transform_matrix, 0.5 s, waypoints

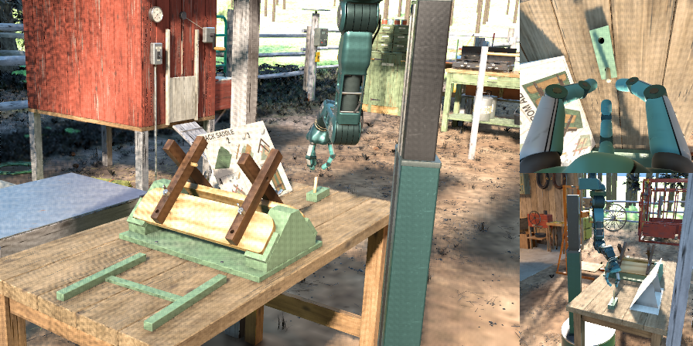R 188 -415 124, 4 -13 -99, -45 88 -14, 34, tips 0 -25 153, 22 13 152, -22 13 152. Base. Camera 88 1793 641, 14 -96 -25, -99 -15 4
matrix: -0.893 -0.448 0.042 0.188 -0.450 0.883 -0.131 -0.415 0.022 -0.136 -0.990 0.124; gripper: 0.034; thumb: 0.000 -0.025 0.153; index: 0.022 0.013 0.152; middle: -0.022 0.013 0.152
base: 0.000 0.000 0.000

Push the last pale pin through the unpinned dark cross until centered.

matrix: -0.889 -0.453 0.069 0.189 -0.458 0.883 -0.102 -0.416 -0.015 -0.122 -0.992 0.073; gripper: 0.035; thumb: 0.000 -0.025 0.152; index: 0.021 0.012 0.152; middle: -0.021 0.012 0.152
